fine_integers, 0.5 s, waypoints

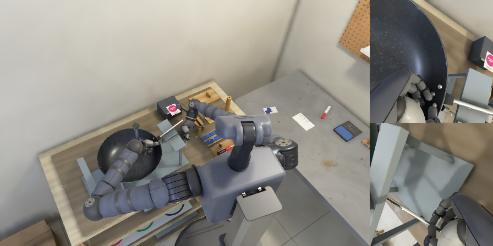R 469 53 100, -95 24 -22, 32 52 -79, 0, tips 18 41 105, 19 55 107, 7 45 63, -11 43 56, -22 42 51. L 461 203 182, 13 -86 -48, -56 -47 69, 4, tips 18 -33 107, 18 -61 108, 6 -43 74, -10 -40 66, -21 -39 59. Base. Camera -417 386 1478, 58 -22 -78, -33 -94 2
46877,5291,9999,-10219,-15067,4989,0,1807,4128,10512,1875,5548,10702,688,4494,6290,-1054,4317,5626,-2208,4202,5122,46070,20317,18215,20458,-5397,5002,359,1778,-3332,10660,1798,-6066,10790,636,-4316,7395,-986,-4031,6605,-2136,-3935,5922,0,0,0

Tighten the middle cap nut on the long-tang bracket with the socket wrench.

47382,5254,9846,-10521,-15454,4419,0,2244,6336,9033,2769,2555,7334,687,4491,6288,-985,4252,5577,-2167,4206,5124,46167,20604,18118,20539,-5498,5144,364,1770,-3344,10656,1821,-6100,10790,627,-4339,7371,-992,-4048,6585,-2130,-3937,5951,-3,-6,3
